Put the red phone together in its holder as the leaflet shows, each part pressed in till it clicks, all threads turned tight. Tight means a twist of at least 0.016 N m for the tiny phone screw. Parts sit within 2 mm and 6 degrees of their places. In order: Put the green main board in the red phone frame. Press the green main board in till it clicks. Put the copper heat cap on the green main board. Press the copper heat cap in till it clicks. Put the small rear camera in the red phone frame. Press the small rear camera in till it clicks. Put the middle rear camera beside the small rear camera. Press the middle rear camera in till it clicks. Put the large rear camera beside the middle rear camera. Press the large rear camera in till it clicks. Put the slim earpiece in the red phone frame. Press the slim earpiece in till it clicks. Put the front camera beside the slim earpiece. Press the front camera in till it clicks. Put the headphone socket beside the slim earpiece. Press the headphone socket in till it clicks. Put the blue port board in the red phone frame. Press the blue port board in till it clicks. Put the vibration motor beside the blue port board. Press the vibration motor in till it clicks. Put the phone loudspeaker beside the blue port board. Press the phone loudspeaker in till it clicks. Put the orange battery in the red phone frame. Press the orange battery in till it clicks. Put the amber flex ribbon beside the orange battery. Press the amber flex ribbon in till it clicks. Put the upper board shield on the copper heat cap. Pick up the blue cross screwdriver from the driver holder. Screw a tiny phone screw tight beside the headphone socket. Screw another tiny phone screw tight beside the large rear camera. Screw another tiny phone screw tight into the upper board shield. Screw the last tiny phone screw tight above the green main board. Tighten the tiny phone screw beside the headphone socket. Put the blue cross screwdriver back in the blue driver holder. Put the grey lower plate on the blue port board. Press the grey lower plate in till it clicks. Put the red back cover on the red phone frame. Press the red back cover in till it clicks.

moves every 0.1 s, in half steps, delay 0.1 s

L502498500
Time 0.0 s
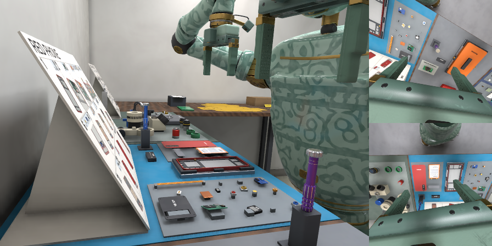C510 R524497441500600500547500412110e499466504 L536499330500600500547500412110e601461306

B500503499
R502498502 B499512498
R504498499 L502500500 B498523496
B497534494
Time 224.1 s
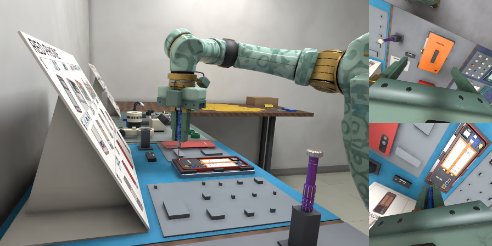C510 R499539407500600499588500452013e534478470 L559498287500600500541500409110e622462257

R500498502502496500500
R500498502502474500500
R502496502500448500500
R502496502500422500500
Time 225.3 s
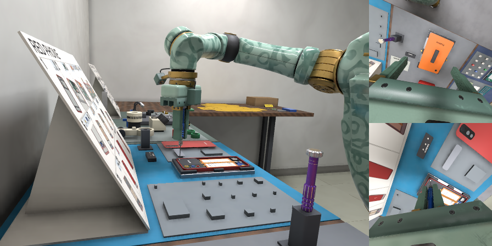C510 R500538408500600500544500590013e535474470 L559498287500600500541500409110e622462257

R500498500500396500500
R500496502500396500500
R502496502500396500500
R502498500498396500500
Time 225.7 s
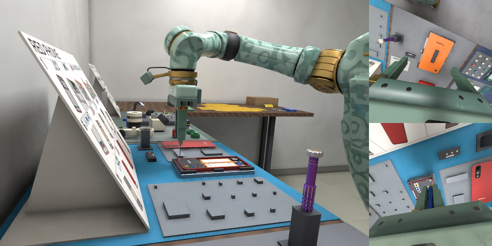C510 R499537408500600500468500595013e535472469 L559499287500600500541500409110e622462257

R500498500498394500500e502486498
R500496502500394500500
R500494502500396500500
R500496500500396500500
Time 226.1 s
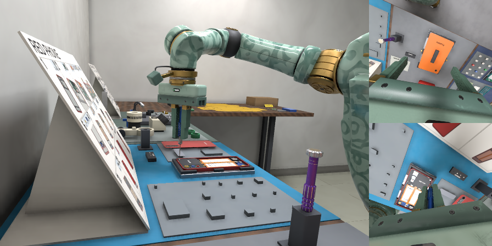C510 R499537408500600500410500544013e535470469 L558499287500600500541500409110e622462257

R500498500500396500500
R502498502500396500500
R502496502500396500500
R500496500500396500500
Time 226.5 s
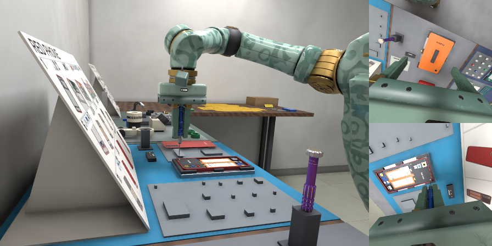C510 R499536408500600500405500468013e536469469 L558499287500600500541500409110e622462257

R500496498500396500500
R500496500500396500500e501490496
R502496500500398500500
R502496500500414500500
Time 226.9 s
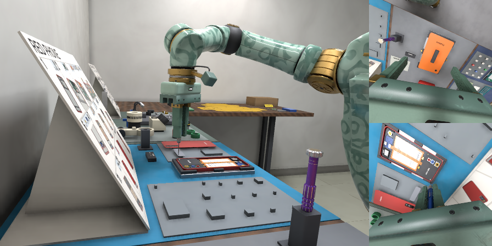C510 R499536408500600500455500411013e536467468 L558498287500600500541500409110e622462257

R502498500500434500500
R500498500500462500500
hold
R500498502500498500500
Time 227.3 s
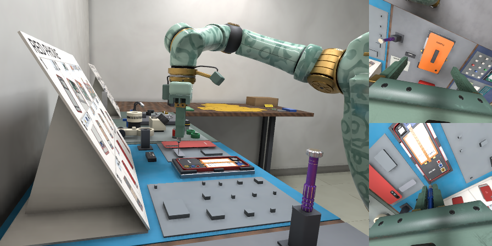C510 R499536407500600500494500400013e536467468 L558499287500600500541500409110e622462257

hold
hold
R502508502
R504516501500506500500
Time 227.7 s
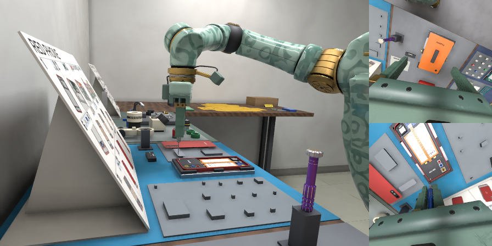C510 R499536408500600500494500400013e536467468 L558499287500600500541500409110e622462257

R502514502500536500500
R500508502500570500500
R500502500500584500500e500502498
R502500500500586500500
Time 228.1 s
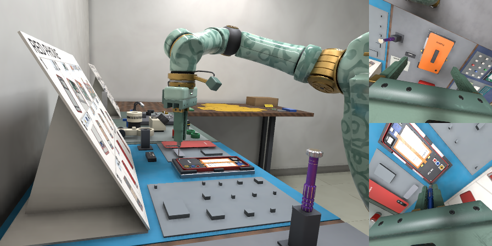C510 R499539408500600500460500408013e536469468 L559499287500600500541500409110e622462257

R502500500500588500500
R502500500500588500500
R502500500500588500500
R504500499500576500500
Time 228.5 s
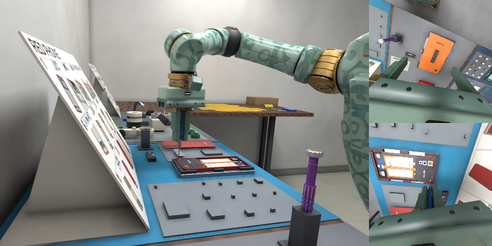C510 R499539408500600500413500451013e535469468 L559498287500600500541500409110e622462257

R504500501500510500500
R504500501500442498500
R502500502500408498500e499492496
R500500502500402498500
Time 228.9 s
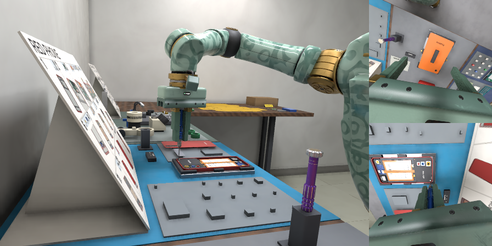C510 R499539408500600500416500446013e535470469 L558499287500600500541500409110e622462257

R500500502500402500500
R500500500500402500500
R500500498500402500500
R502500498500408500500
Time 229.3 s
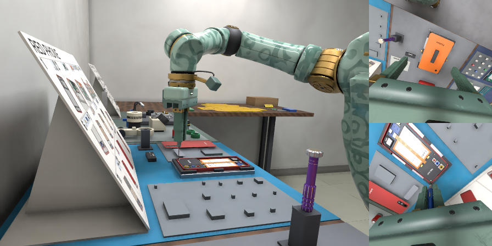C510 R499539408500600500474500403013e536468468 L559499287500600500541500409110e622462257

R502500500500442500500
hold
hold
hold
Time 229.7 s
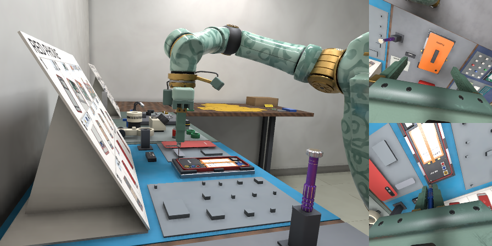C510 R499539408500600500509500400013e536468468 L558499287500600500541500409110e622462257

R502494500e504490499
R502488500
R502484500
R500484500
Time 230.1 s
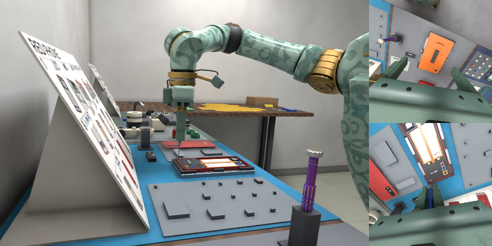C510 R500537408500600500508500400013e536467467 L558499287500600500541500409110e622462257

hold
R500496500
hold
hold
R502506500
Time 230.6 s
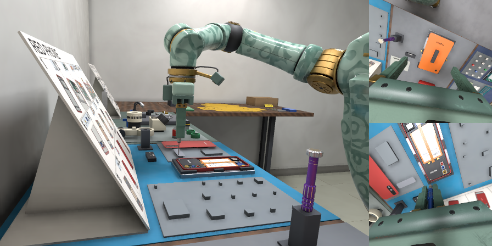C510 R499536408500600500508500400013e536466467 L558499287500600500541500409110e622462257

R502514500500506500500
R500512502500540500500
R500506502500576500500
R500502502500594502500
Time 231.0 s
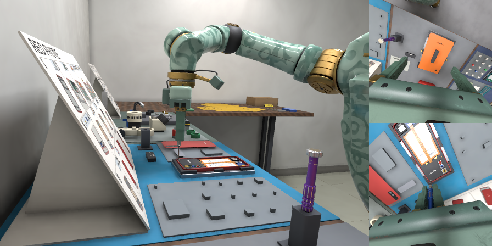C510 R499538408500600500488500401013e536467467 L558499287500600500541500409110e622462257

R502500500500596502500
R502500500500596500500
R502500500500598500500
R502498500500598500500
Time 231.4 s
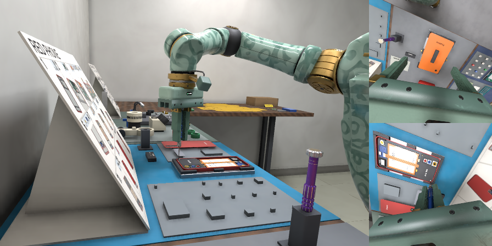C510 R499539408500600500425500433013e535469468 L559499287500600500541500409110e622462257

R504498501500584500500e498502502
R504500501500516500500
R502500502498444500500
R500500502500408500500
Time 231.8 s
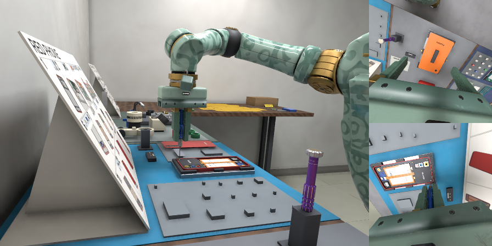C510 R500539408500600500408500460013e535470468 L559499287500600500541500409110e622462257

R498500500500402500500
R498500498500402500500e501490494
R500500498500402500500
R500500500500402500500
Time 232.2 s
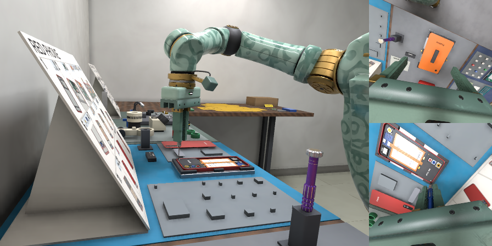C510 R499539408500600500458500409013e536468468 L559499287500600500541500409110e622462257

R502500500498410500500
R502500500498444500500
R502500498500480500500
R502500498500496500500
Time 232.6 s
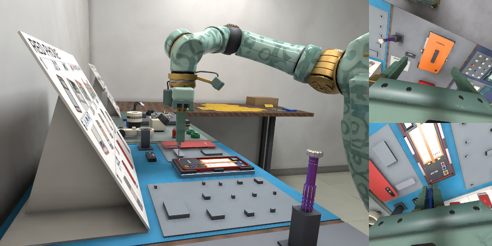C510 R500539408500600500509500400013e536467468 L558499287500600500541500409110e622462257

hold
R502498500
R502494500
R502488498
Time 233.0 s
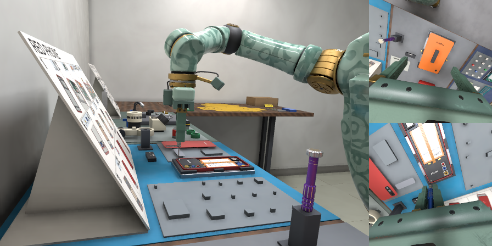C510 R500539408500600501510501400013e536467467 L558499287500600500541500409110e622462257

R502484500
R500484500
R500490500
hold
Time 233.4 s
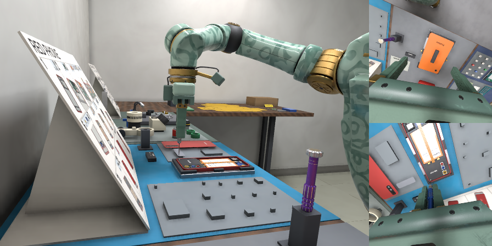C510 R500536407500600500509500400013e536466468 L559498287500600500541500409110e622462257

hold
R500506502
R500514502500508500500
R500514502500542500500
R500508502500576500500
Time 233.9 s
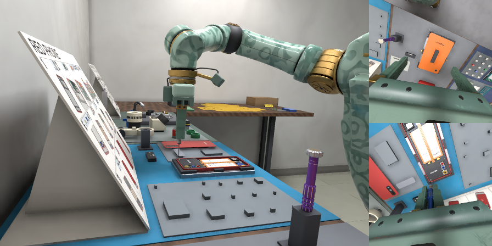C510 R499537408500600500507500400013e536467468 L559499287500600500541500409110e622462257

R500502500500594500500e500502502
R500500500500598500500
R502500500500598500500
R502500500500598500500
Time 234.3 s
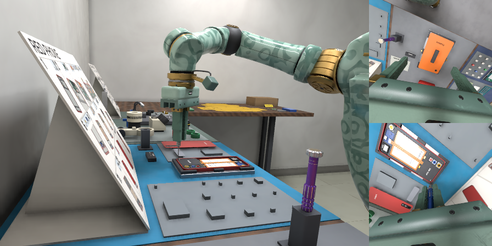C510 R499538408500600500446500416013e535468468 L559498287500600500541500409110e622462257

R502498500500596502500
R504498501500584502500
R504500501500516500500
R500500502500444500500e502492498
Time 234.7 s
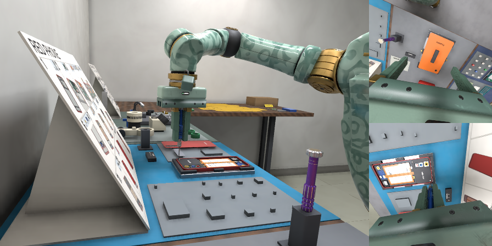C510 R500539408500600500405500470013e535470469 L558499287500600500541500409110e622462257

R498500502500410500500
R500500500500402500500
R500500500500402500500
R500500498500402500500
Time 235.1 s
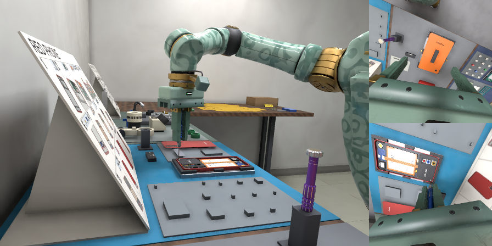C510 R499539408500600500435500424013e536469468 L559498287500600500541500409110e622461257

R500500500500404500500
R502500500500410500500
R502500500500442500500
hold
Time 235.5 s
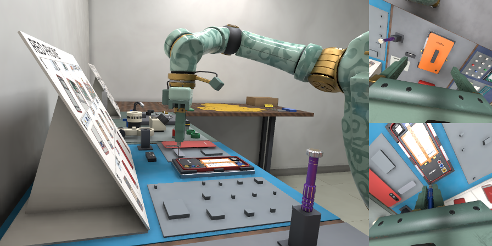C510 R499539408500600500499500400013e536468468 L559499287500600500541500409110e622461257

hold
hold
R500500502500550500500
R500502502500598500500e500502500 Le500502500
